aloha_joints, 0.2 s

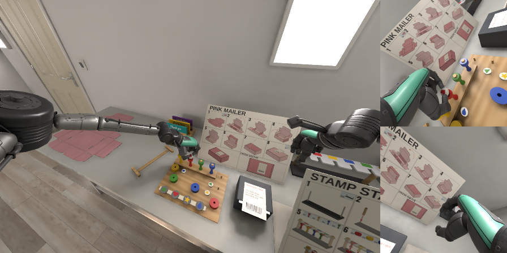R joints 101 77 -99 121 56 -70 69, 488 -311 215, 1 1 -100, 95 -31 0, 35, tips 15 22 124, 24 72 125, 6 72 125, -10 40 66, -22 39 60. L joints 102 37 -124 92 87 -23 11, 543 79 84, 2 -1 -100, -68 74 -2, 8, tips 18 -30 107, 18 -62 108, 6 -45 63, -10 -43 56, -22 -42 51. Torso joints 298. Base. Head 9 31. Camera 121 13 570, 80 13 -58, 15 -99 -1
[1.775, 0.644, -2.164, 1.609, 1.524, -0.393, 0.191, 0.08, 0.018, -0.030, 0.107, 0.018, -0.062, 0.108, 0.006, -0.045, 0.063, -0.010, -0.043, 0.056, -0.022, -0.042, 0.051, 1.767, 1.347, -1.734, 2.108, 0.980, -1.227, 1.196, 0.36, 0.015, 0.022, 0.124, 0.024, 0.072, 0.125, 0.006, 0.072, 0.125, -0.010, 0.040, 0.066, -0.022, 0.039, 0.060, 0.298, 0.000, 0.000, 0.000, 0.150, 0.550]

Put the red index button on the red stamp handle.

[1.780, 0.644, -2.177, 1.612, 1.524, -0.382, 0.194, 0.00, 0.016, -0.033, 0.105, 0.019, -0.054, 0.104, 0.006, -0.045, 0.063, -0.010, -0.043, 0.055, -0.021, -0.041, 0.052, 1.767, 1.347, -1.733, 2.108, 0.981, -1.227, 1.196, 0.37, 0.015, 0.022, 0.124, 0.024, 0.072, 0.126, 0.006, 0.072, 0.125, -0.010, 0.040, 0.066, -0.021, 0.039, 0.060, 0.298, 0.000, 0.000, 0.000, 0.148, 0.550]
